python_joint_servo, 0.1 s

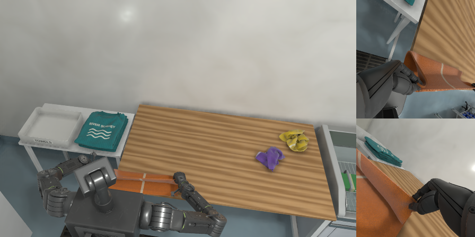R joints 23 54 -58 95 -15 -11 77, 525 -215 93, 37 25 -89, 83 33 44, 0, tips 13 32 105, 19 44 106, 2 37 105, -10 38 102, -23 73 92. L joints 47 43 -79 59 133 -54 40, 502 180 83, -28 -95 -15, -47 0 88, 0, tips 10 -36 104, 18 -40 105, 4 -43 106, -11 -38 102, -24 -40 92. Torso joints 850. Base. Camera -454 -319 1651, 69 7 -72, 14 -99 3
right.servo_j([0.398, 0.951, -1.018, 1.659, -0.266, -0.185, 1.344])
right.gripper.move(0.000)
right.move_thumb(0.013, 0.032, 0.105)
right.move_index(0.019, 0.044, 0.106)
right.move_middle(0.002, 0.037, 0.105)
right.move_ring(-0.010, 0.038, 0.102)
right.move_little(-0.023, 0.073, 0.092)
left.servo_j([0.823, 0.750, -1.384, 1.021, 2.325, -0.936, 0.691])
left.gripper.move(0.000)
left.move_thumb(0.010, -0.036, 0.104)
left.move_index(0.018, -0.040, 0.105)
left.move_middle(0.004, -0.043, 0.106)
left.move_ring(-0.011, -0.038, 0.102)
left.move_little(-0.024, -0.040, 0.092)
torso.move(0.850)
base.move(0.000, 0.000, 0.000)

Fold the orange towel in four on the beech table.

right.servo_j([0.109, 0.822, -0.677, 1.609, -0.483, -0.040, 1.328])
right.move_thumb(0.018, 0.064, 0.087)
right.move_index(0.015, 0.023, 0.097)
right.move_middle(0.005, 0.030, 0.101)
right.move_ring(-0.011, 0.038, 0.103)
right.move_little(-0.023, 0.073, 0.093)
left.servo_j([0.809, 0.733, -1.405, 0.989, 2.332, -0.968, 0.731])
left.move_thumb(0.017, -0.067, 0.085)
left.move_index(0.015, -0.022, 0.096)
left.move_middle(0.004, -0.033, 0.100)
left.move_ring(-0.011, -0.039, 0.102)
left.move_little(-0.023, -0.041, 0.092)
